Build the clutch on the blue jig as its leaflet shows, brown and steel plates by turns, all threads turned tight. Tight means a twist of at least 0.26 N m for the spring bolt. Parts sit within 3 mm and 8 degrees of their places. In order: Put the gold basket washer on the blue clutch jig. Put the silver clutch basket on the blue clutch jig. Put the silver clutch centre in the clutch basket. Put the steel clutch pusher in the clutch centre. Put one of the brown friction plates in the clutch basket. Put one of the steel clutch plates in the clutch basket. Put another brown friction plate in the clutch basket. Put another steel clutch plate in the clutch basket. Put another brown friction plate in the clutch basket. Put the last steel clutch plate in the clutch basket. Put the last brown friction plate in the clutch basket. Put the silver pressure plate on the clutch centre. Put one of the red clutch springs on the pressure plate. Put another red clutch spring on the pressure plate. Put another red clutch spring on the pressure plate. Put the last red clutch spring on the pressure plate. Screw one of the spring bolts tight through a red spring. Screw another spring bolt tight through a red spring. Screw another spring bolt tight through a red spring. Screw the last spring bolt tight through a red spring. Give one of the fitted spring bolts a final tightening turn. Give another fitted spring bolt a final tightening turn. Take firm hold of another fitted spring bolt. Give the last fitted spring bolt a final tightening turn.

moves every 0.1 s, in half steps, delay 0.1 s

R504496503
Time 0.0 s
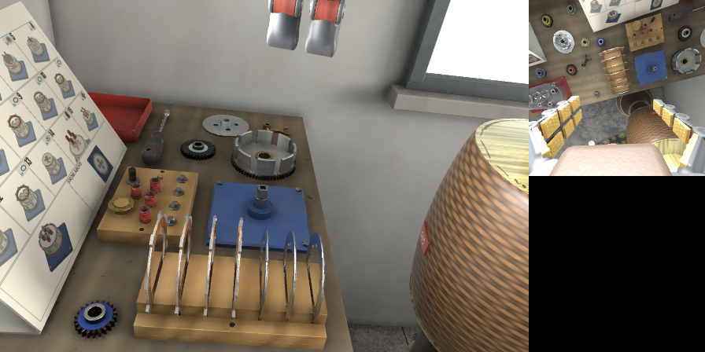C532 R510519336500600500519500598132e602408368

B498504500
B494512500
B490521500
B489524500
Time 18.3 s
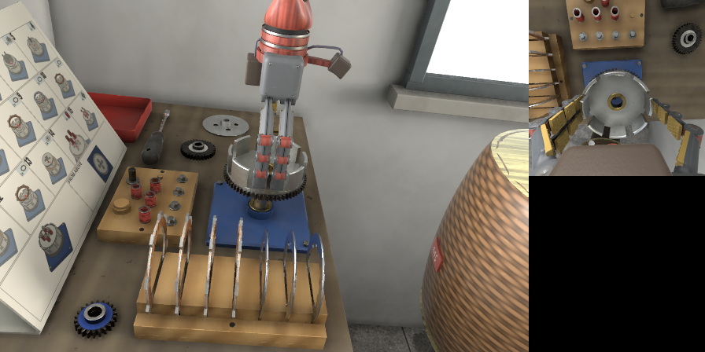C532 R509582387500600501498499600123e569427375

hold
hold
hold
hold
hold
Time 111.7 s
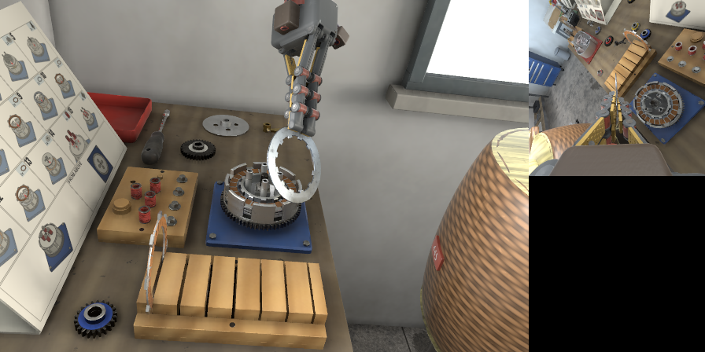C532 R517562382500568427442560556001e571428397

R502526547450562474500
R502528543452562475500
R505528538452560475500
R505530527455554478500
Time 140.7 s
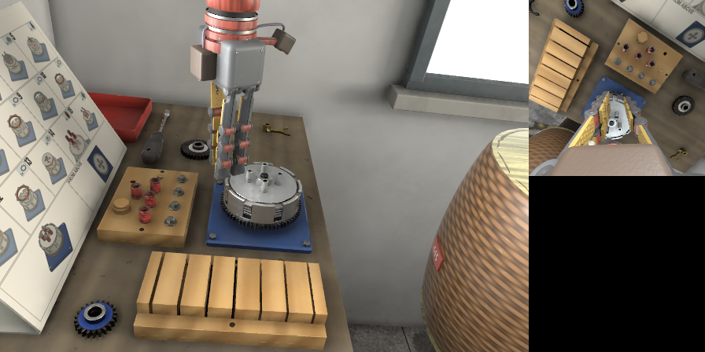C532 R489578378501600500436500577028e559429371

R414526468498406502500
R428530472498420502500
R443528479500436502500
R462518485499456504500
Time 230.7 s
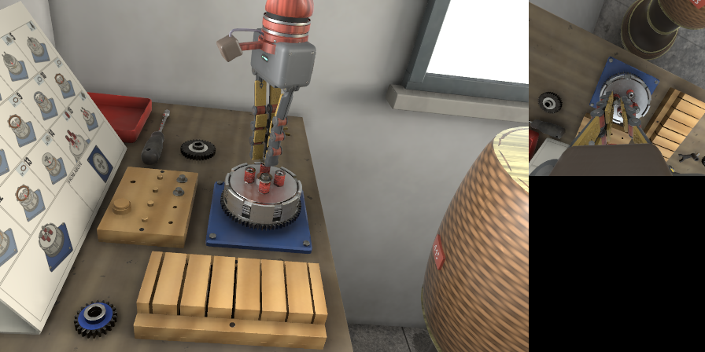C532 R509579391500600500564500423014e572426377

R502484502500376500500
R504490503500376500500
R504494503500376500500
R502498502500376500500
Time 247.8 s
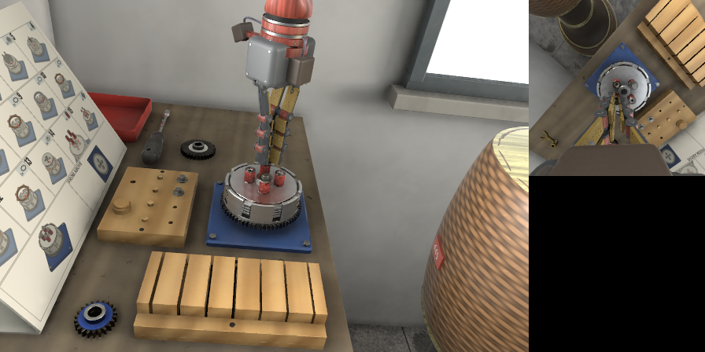C532 R508580391499600500422500437006e571426377

R502498502500622500500
R502498502500624500500
R502498502500624500500
R504498503500624500500
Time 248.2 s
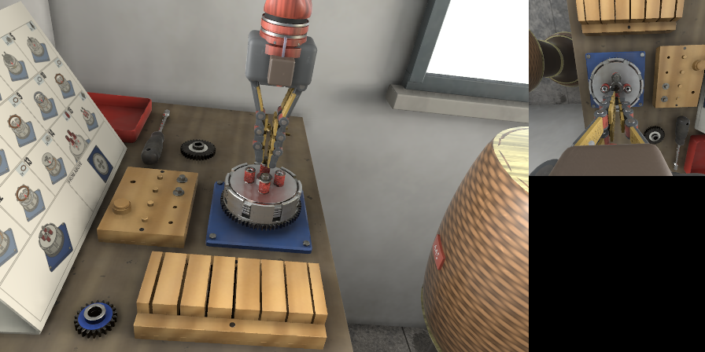C532 R508580391500600500400500508006e571427377

R504498503500624500500
R504498503500624500500
R504498503500624500500
R504498503500622500500
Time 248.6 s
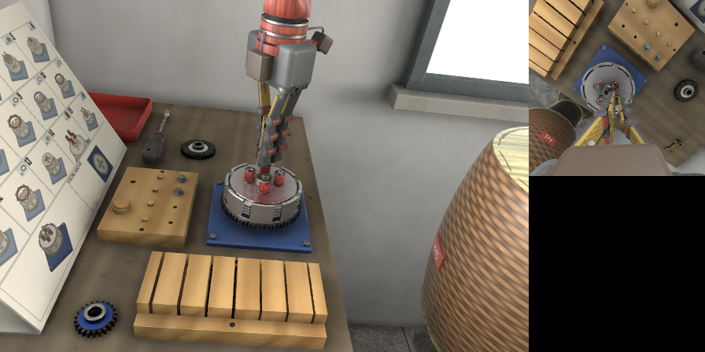C532 R508580392500600501442500581006e571427377

R504498501500622502500
R504498501500624502500
R504498501500624500500
R504498501500624500500
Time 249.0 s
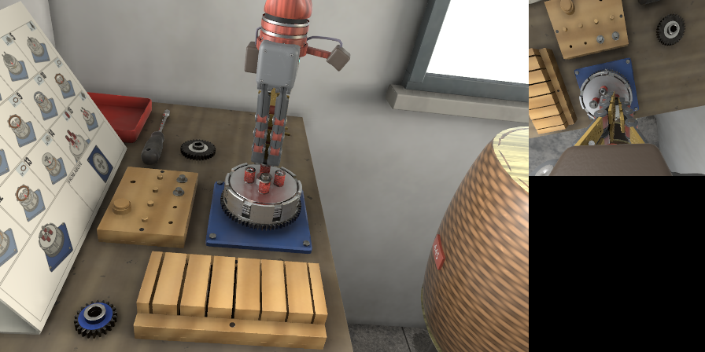C532 R508580392500600501525499597006e571427377

R504498501500624500500
R504498501500624500500
R504498501500624500500
R504498501500622500500
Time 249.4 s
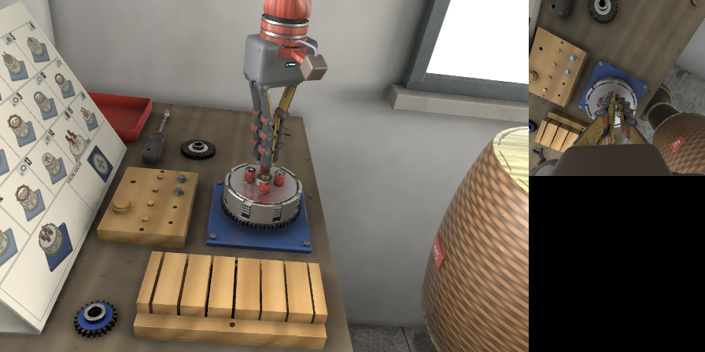C532 R509580391501600500590499543006e571427377

R502498498500622500500
R502498498500624500500
R502498498500624500500
R502498500500624500500
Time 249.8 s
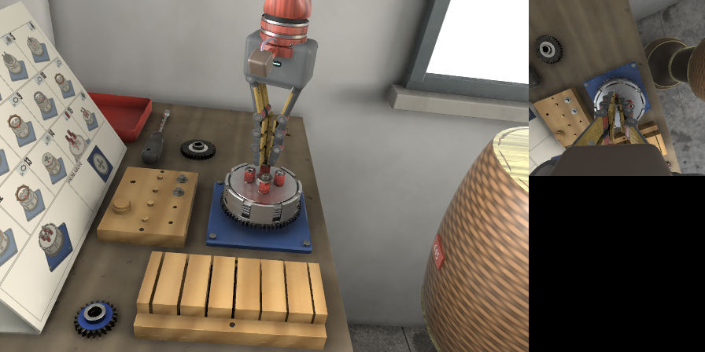C532 R509580391501600500591499459006e571427377

R502498500500624500500
R502498500500598500500
R502498500500550500500
R502498500500514500500
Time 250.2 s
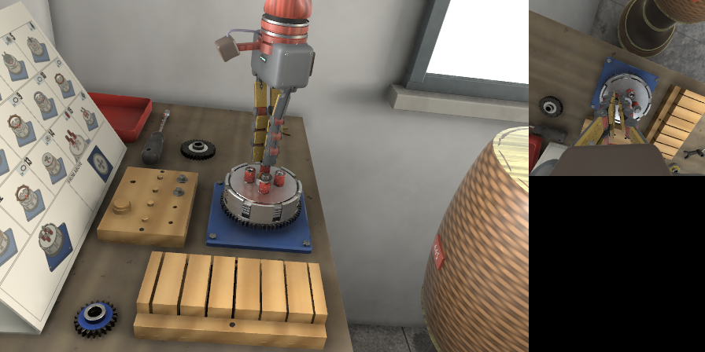C532 R508580391500600499538499408006e571427378

hold
hold
R502498500500500500510
R502498500500500500508
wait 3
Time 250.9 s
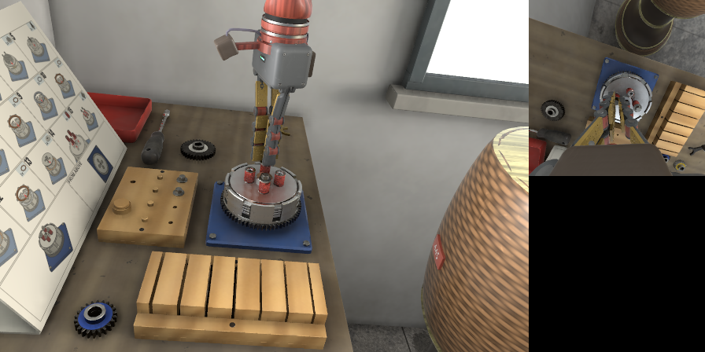C532 R508580391500600499537499407008e571427377

hold
R502494502500474500500
R504490503500428500500
R504486503500392502500
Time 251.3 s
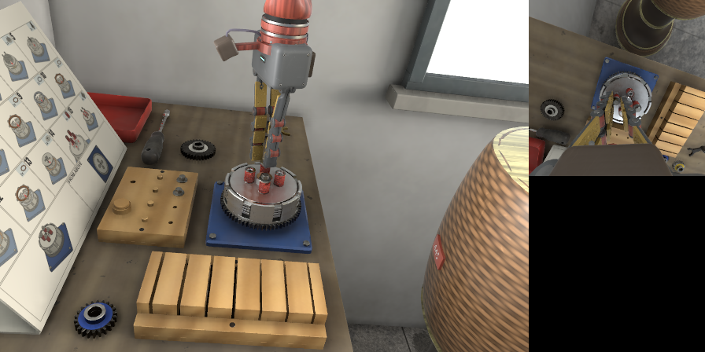C532 R509580391501600499542499409014e571427377

R504486503500378502500
R504488503500376500500
R502494502500376500500
R502496502500376500500
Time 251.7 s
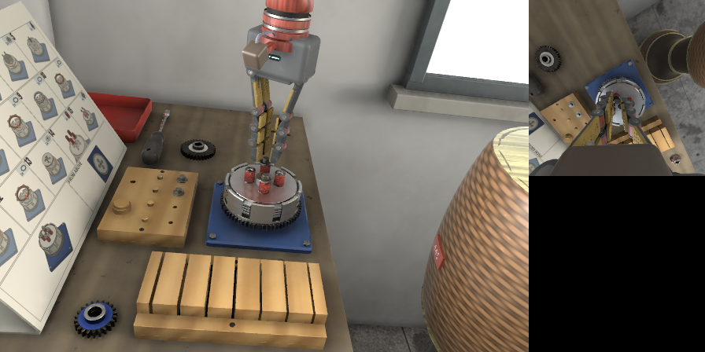C532 R509578391500600500598499478014e572426377

R502498502500378500500
R502496502500378500500
R502496500500376500500
R502496502500376500500
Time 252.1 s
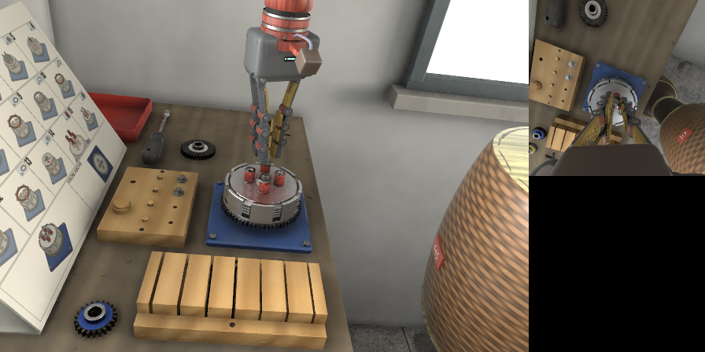C532 R509578391501600500586499551014e572426377

R502498502500376500500
R502498502500376500500
R502498500500376500500
R502496500500378500500
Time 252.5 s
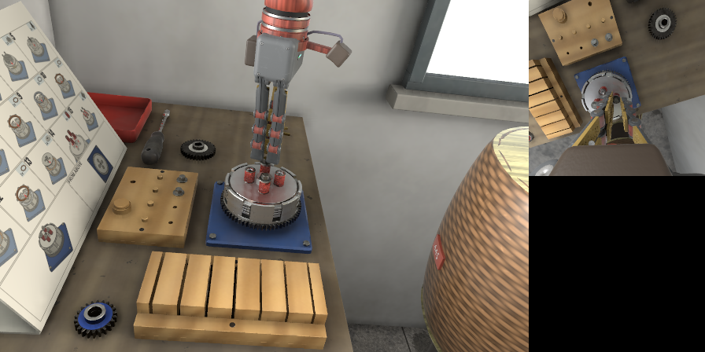C532 R508578392500600500515500599014e572426377

R502496500500378500500
R500496500500376500500
R500498500500376500500
R502498500500376500500
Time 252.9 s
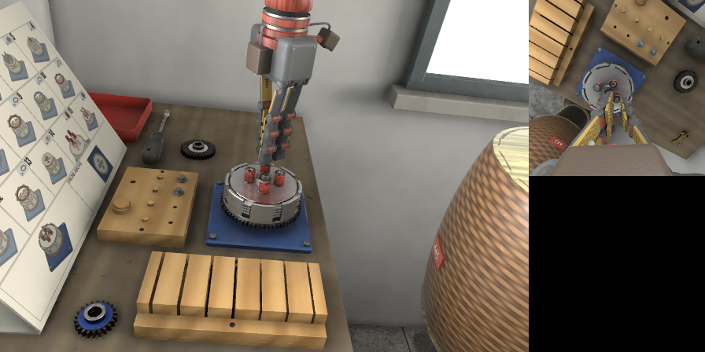C532 R508578391500600500434500575014e572426377

R502500500500376500500
R502502500500376500500
R502504500500378500500
R504504501500378500500
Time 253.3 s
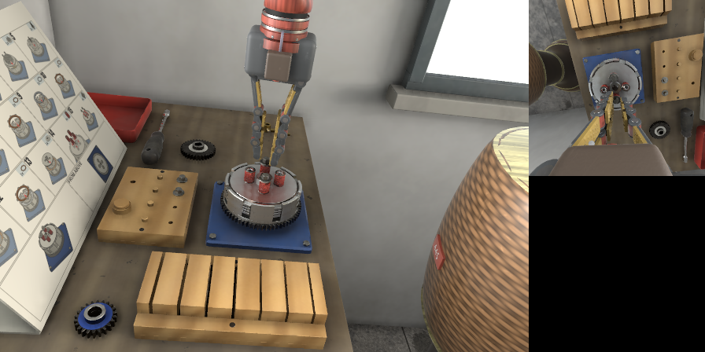C532 R508579391500600500400500498014e572426377

R504504501500376500500
R504502501500402500486
R502500500500450502500
R502498500498486502500
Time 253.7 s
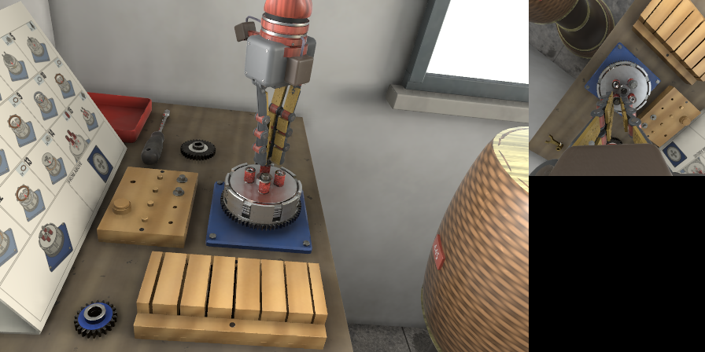C532 R508580391500600500433500426014e571427377

hold
R502498502500500500500
hold
hold
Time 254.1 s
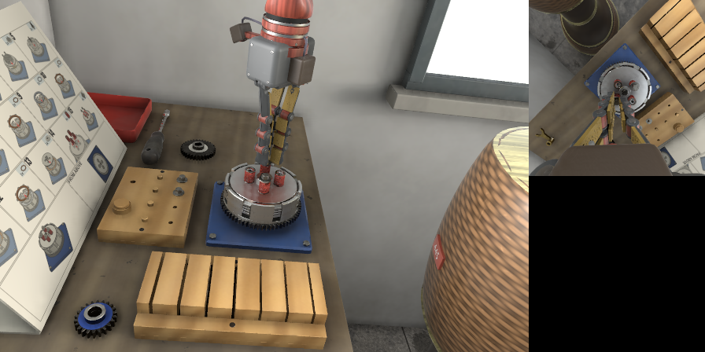C532 R508580391499600499438499422008e571427377

hold
hold
hold
R502498500500524500500
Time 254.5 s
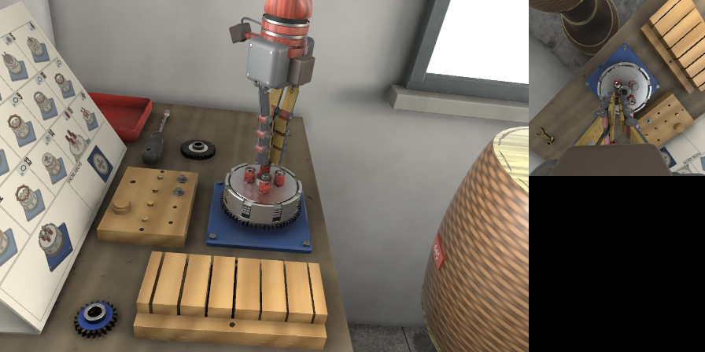C532 R508580391499600500438499422006e571427377

R502498500500568500500
R502498502500602500500
R502498502500614500500
R502498502500614500500
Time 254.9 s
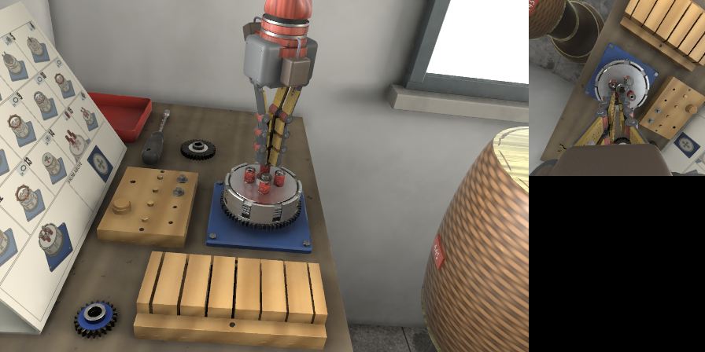C532 R508580391500600500408500462006e571427377

R502498502500614500500
R504498503500616500500
R504498503500616500500
R504498503500616500500
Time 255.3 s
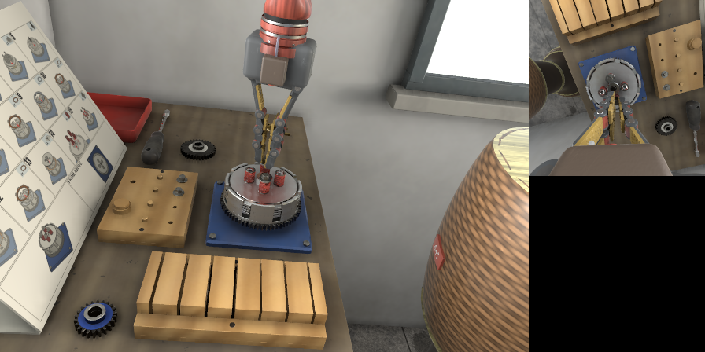C532 R508580391500600501409500541006e571427377

R504498503500614500500
R504498503500614500500
R504498503500616500500
R504498501500616500500
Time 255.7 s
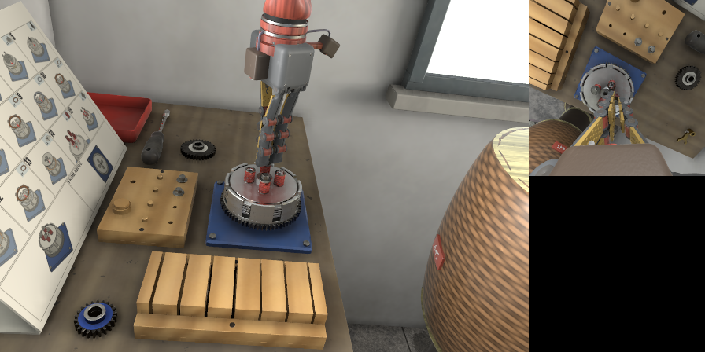C532 R508580392500600501457500590006e571427377

R504498501500616500500
R504498501500614500500
R504498501500614500500
R504498501500616500500
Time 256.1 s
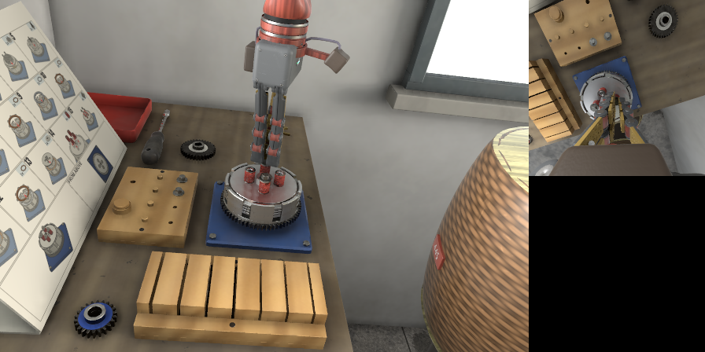C532 R508580392501600500537499593006e571427377

R504498501500616500500
R504498501500616500500
R504498501500616500500
R504504499500606500500
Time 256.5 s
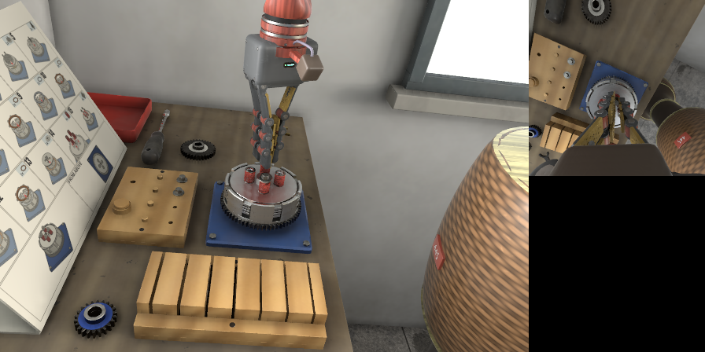C532 R509580391501600500596499527006e571427378

R508512499500592500500
R511520498500578500500
R513528498500572500500
R513532498500570498500
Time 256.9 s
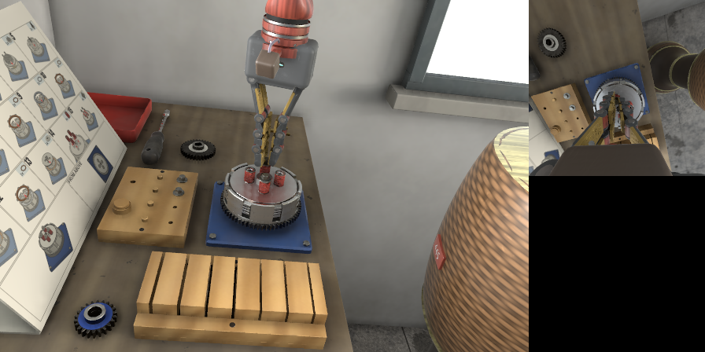C532 R509580391500600500596500472006e571427378

R513532498499570496500
R513532498499570496500
R513530498498572498500
R513530498498558498500
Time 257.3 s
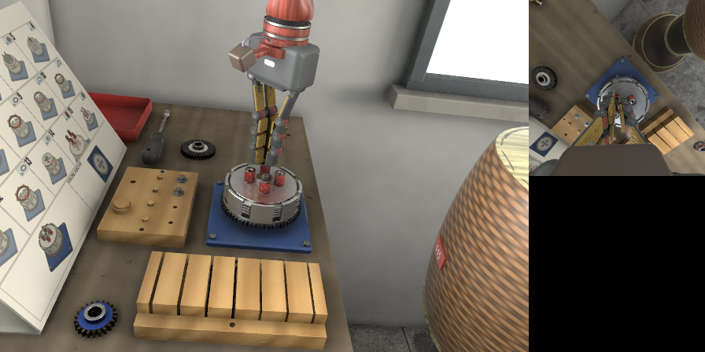C532 R509581391499600500572500430007e570427377

R513530498498530498500
hold
R514530499498502498500
hold
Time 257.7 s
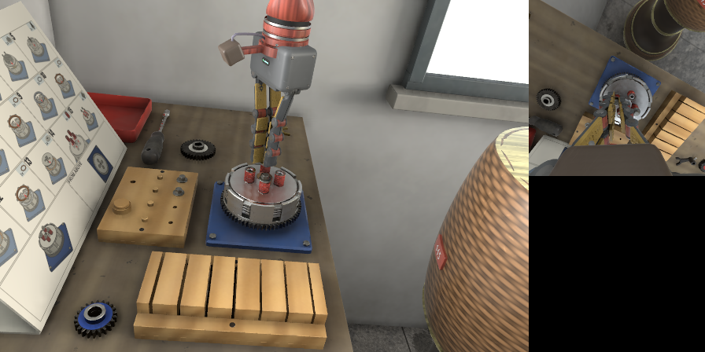C532 R509581391499600500552501415007e570427377

R511520498
R506504499
R504496501498502498510
R502494500498500498509
hold
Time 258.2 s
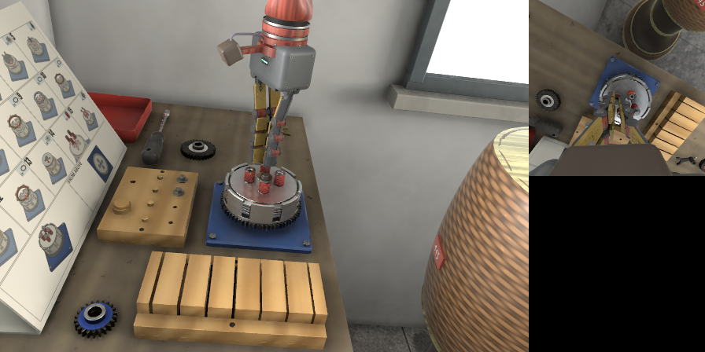C532 R509581391500600500551500414007e571427377

R504496501500500500500
hold
hold
hold
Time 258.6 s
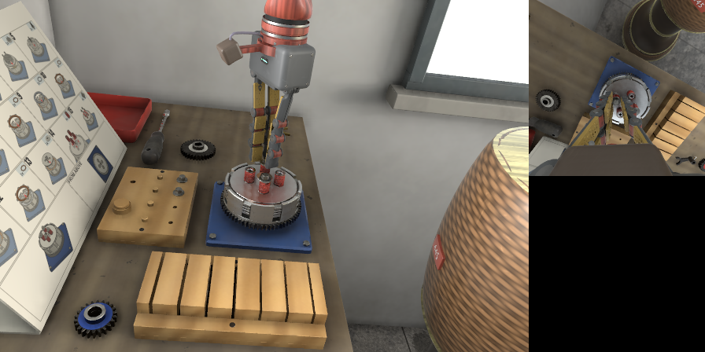C532 R509580391500600500552500414016e571427377

hold
R502484500
R500472502500496500500
R496470501500474500500
R490476500500446500500
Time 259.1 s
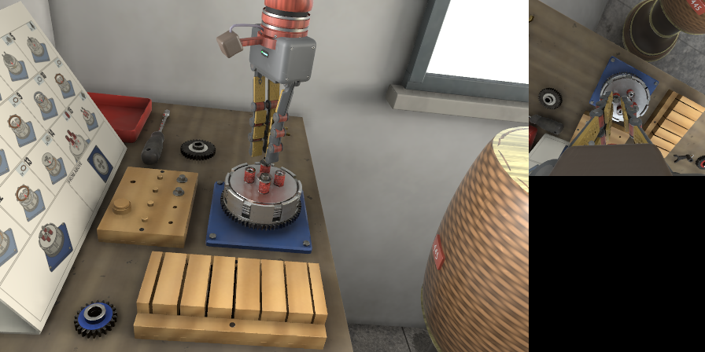C532 R508577391500600500557500418016e573425377

R482484499500416500500
R478488500500398500500
R478494500498390500500
R476496500498388500500
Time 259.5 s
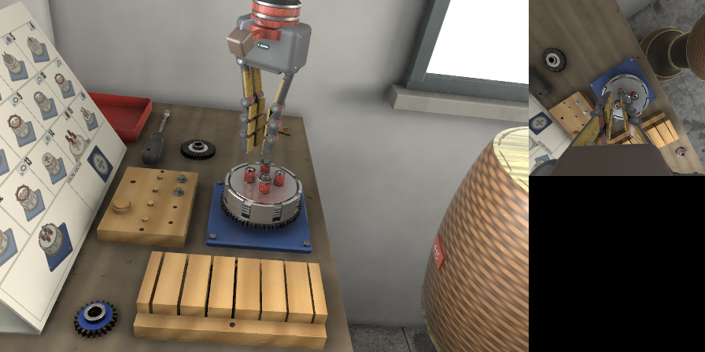C532 R504575391501600500596499471016e571426376

R478498498500388500500
R476496498500388502500
R478496498500388502500
R476496500500388500500
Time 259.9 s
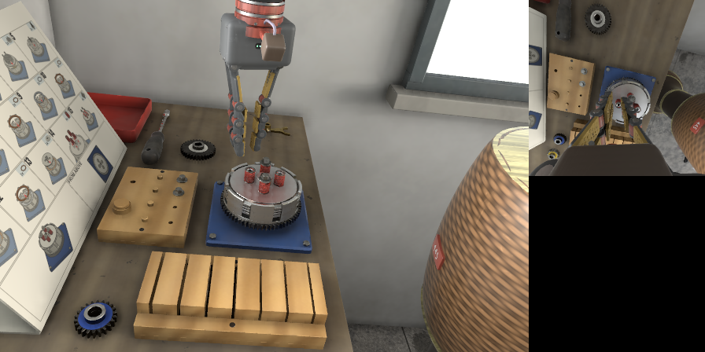C532 R499575390501600500592499539016e569427376

R478498500500388500500
R476498500500388500500
R478498500500388500500
R478496498500388500500
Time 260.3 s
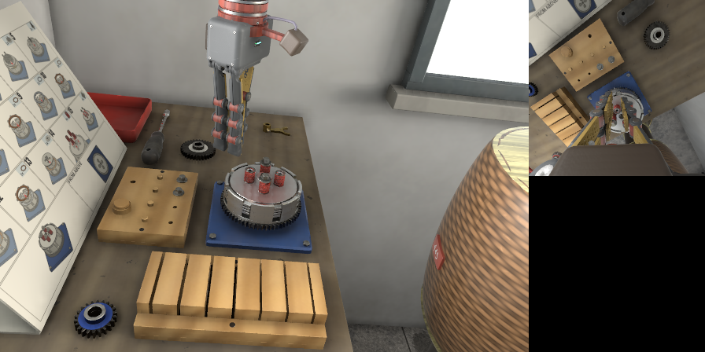C532 R493575390501600501528499596016e565429376

R478496500500388502500
R478498500500388502500
R478496500500388500500
R476496498500388500500
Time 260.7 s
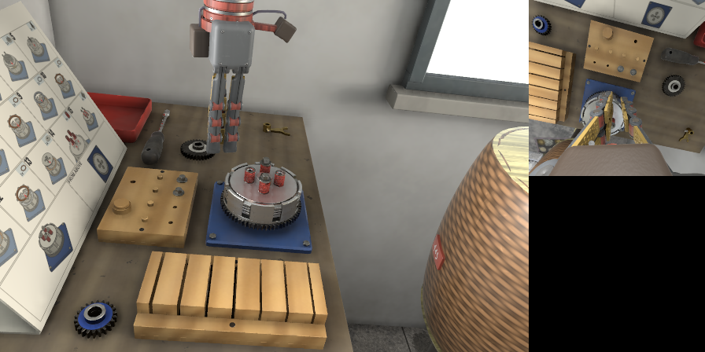C532 R489575389500600501460499592016e563430376

R476498498500388500500
R478504498500388500500
R478514500500388500500
R478528500500388500500
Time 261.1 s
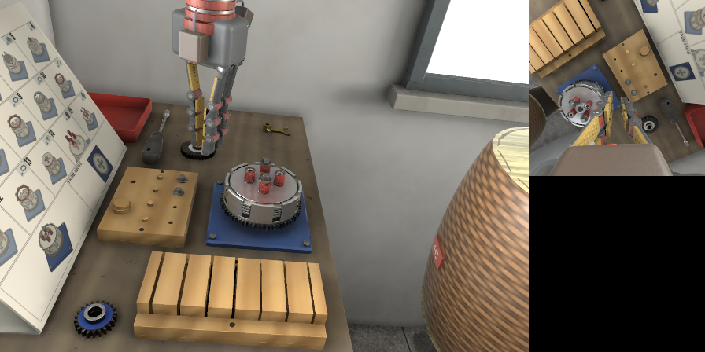C532 R483576389500600501403500526016e558433376

R476536500500388502500
R476540500500390502500
R480538498500394502500
R482536499500402500500
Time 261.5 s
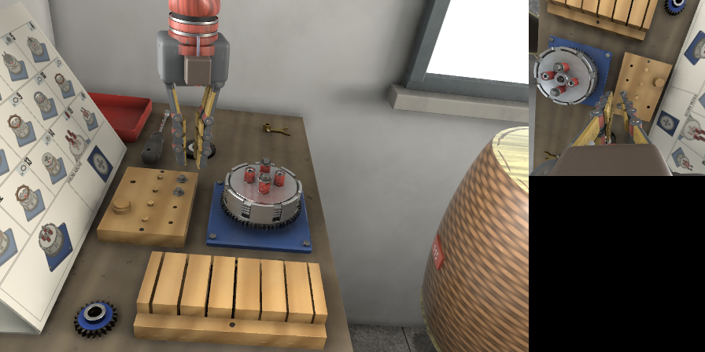C532 R478584388500600500409500459016e553438376

R484528499500416500500
R486522501500432502500
R492514501500452502500
R498508502500470502500
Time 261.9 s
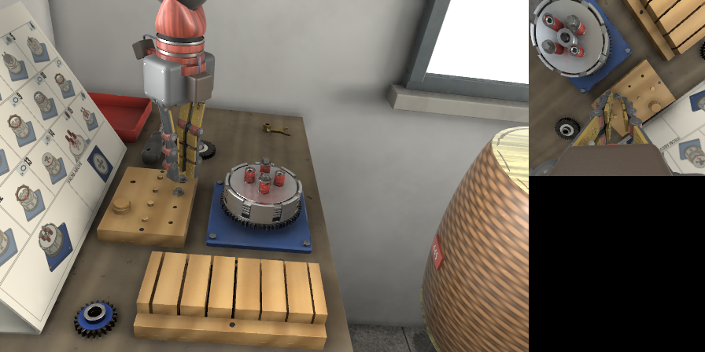C532 R474590388500600500447500415016e547444377

R500502500500486500500
hold
hold
R502496502
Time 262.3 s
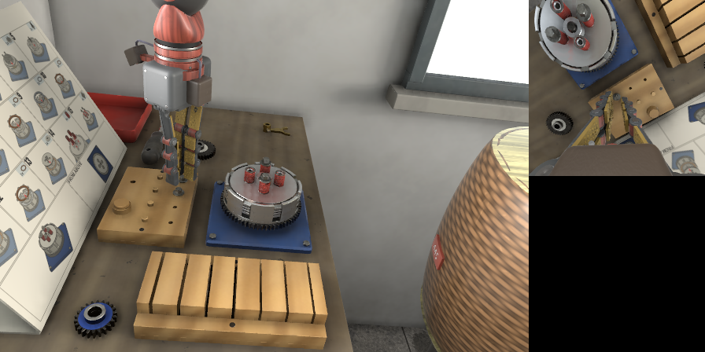C532 R474591388500600500452500412016e546445377

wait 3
R504496503
hold
hold
Re489500502
hold
R502500500
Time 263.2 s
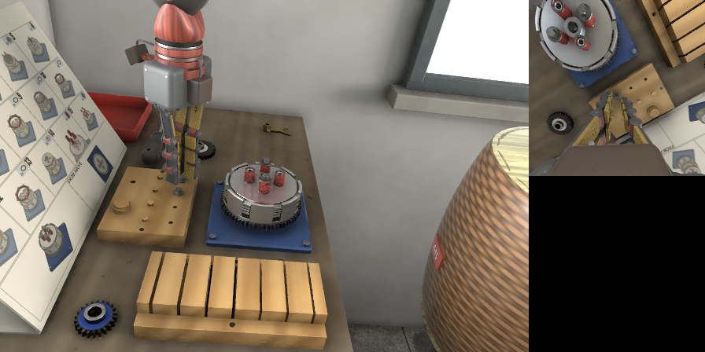C532 R474591388500600500452500412016e546445377

R502506500
R504510501
R502512500
R502512500
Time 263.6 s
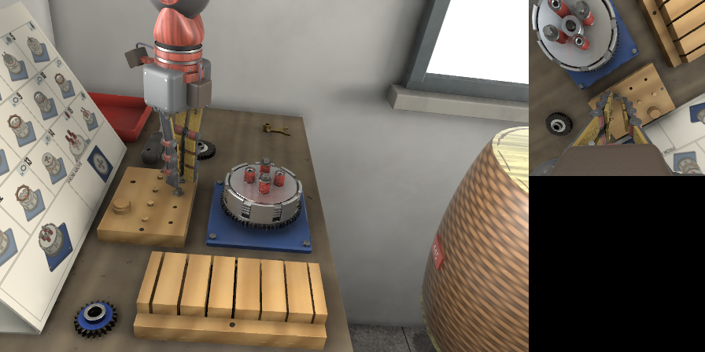C532 R474592388500600500452500412016e545445377

R502512500
R502512500
R502512502
R502512502
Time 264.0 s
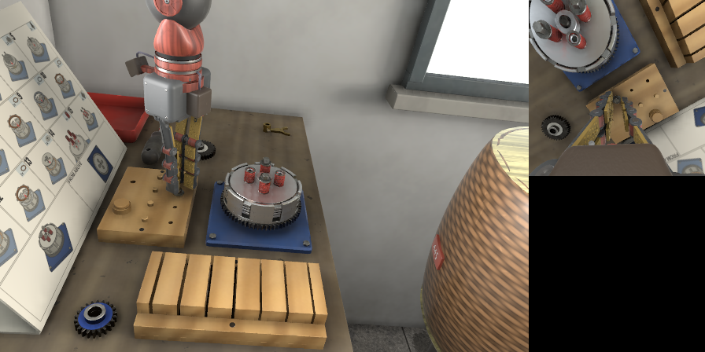C532 R474596388500600500452500412016e544448377

R502510502
R502506500
hold
hold
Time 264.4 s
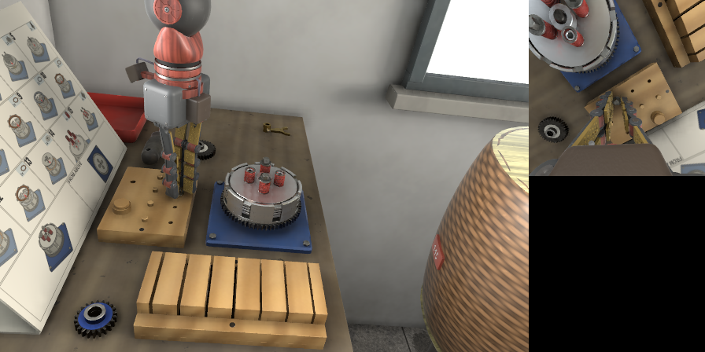C532 R474598388500600500452500412016e543449377

R504502501498500500492
R504502501498500500492
R504502501500500500492
hold
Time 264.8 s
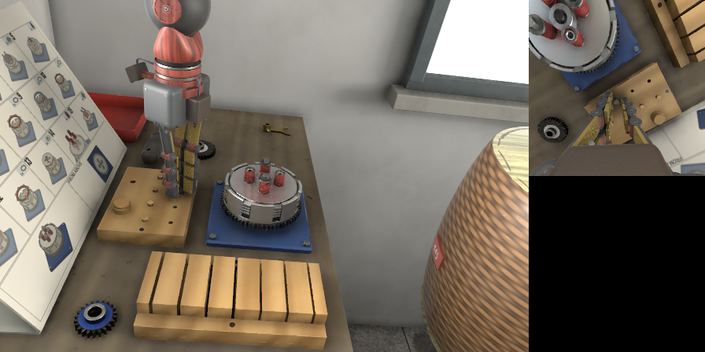C532 R474598388500600500452500412016e543449378

hold
R504502501498500502494
R504502503498500502492
R504502503500500500500
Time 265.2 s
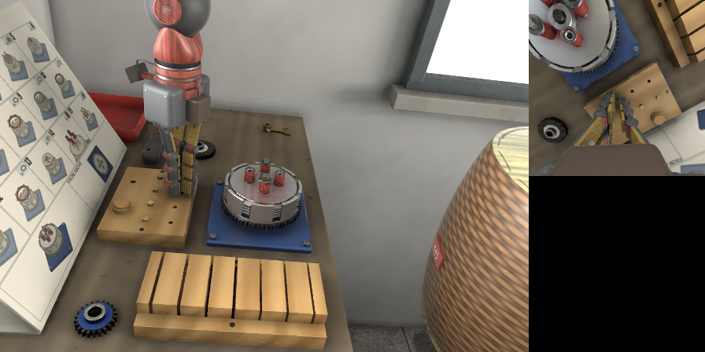C532 R474598388500600500452500412008e543449378

hold
hold
hold
hold
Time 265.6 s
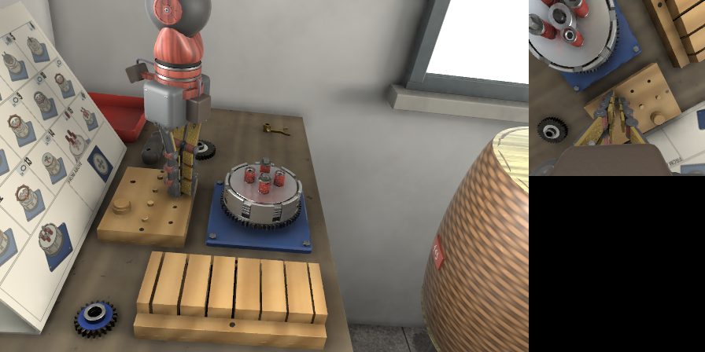C532 R474598388500600500452500412007e543449378

hold
hold
R504480503
R506456501
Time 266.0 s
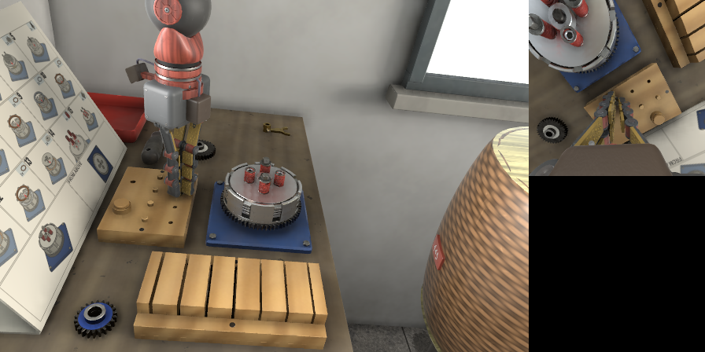C532 R474598388500600500452500412006e543449378

R514432501
R529420497
R547410497
R564410495
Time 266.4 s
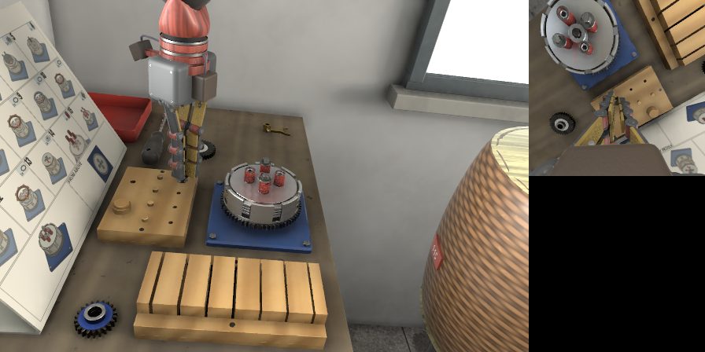C532 R476587388499600500452500412006e550441377

R585434493
R597464493
R591490494
R572502495
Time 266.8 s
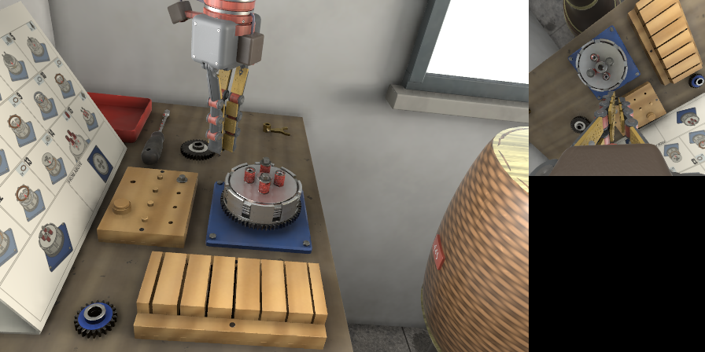C532 R492574386499600500452499412006e565428375

R543512496
R523516498
R508512501
hold
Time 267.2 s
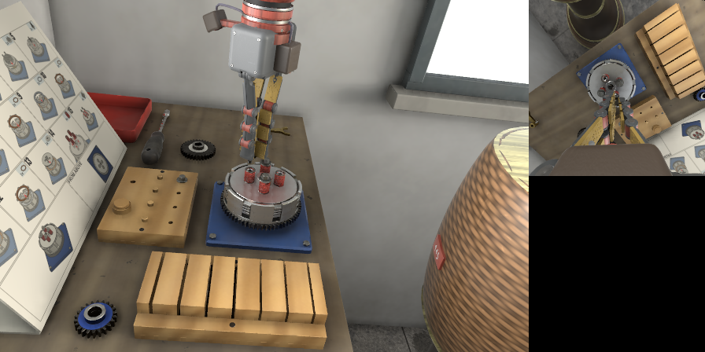C532 R502576385500600500452500412006e569426374

hold
hold
hold
R502500500
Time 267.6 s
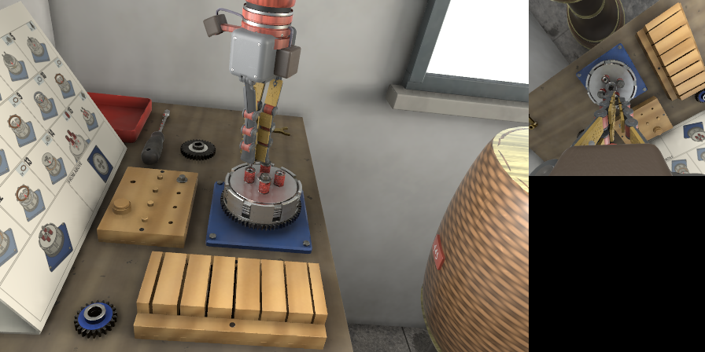C532 R502576385500600500452500412006e569426374

R502504500
R504510501
R504512501
hold
